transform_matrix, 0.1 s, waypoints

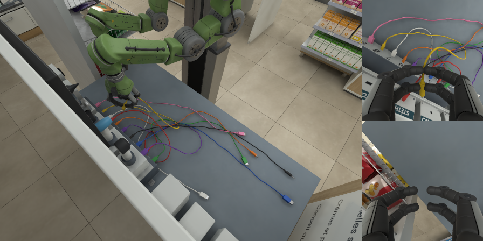R 350 -242 72, 0 0 -100, 50 86 0, 15, tips 19 -16 130, 18 16 130, -18 16 131, -18 -16 131. L 478 128 193, 0 1 -100, -61 79 1, 0, tips 18 8 130, 18 -5 130, -18 -10 129, -18 10 129. Base. Camera 632 613 821, -35 -38 -85, -74 68 1
right matrix: -0.864 0.504 0.000 0.350 0.504 0.864 -0.004 -0.242 -0.002 -0.003 -1.000 0.072; gripper: 0.015; thumb: 0.019 -0.016 0.130; index: 0.018 0.016 0.130; middle: -0.018 0.016 0.131; ring: -0.018 -0.016 0.131
left matrix: -0.795 -0.607 -0.004 0.478 -0.607 0.795 0.010 0.128 -0.003 0.011 -1.000 0.193; gripper: 0.000; thumb: 0.018 0.008 0.130; index: 0.018 -0.005 0.130; middle: -0.018 -0.010 0.129; ring: -0.018 0.010 0.129
base: 0.000 0.000 0.000

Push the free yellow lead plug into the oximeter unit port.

right matrix: -0.866 0.500 0.000 0.350 0.500 0.866 -0.003 -0.242 -0.002 -0.002 -1.000 0.072; index: 0.018 0.015 0.130
left matrix: -0.830 -0.558 0.005 0.477 -0.558 0.830 -0.007 0.095 -0.001 -0.008 -1.000 0.192; thumb: 0.018 -0.011 0.115; index: 0.018 0.022 0.106; middle: -0.018 0.016 0.109; ring: -0.018 -0.016 0.108
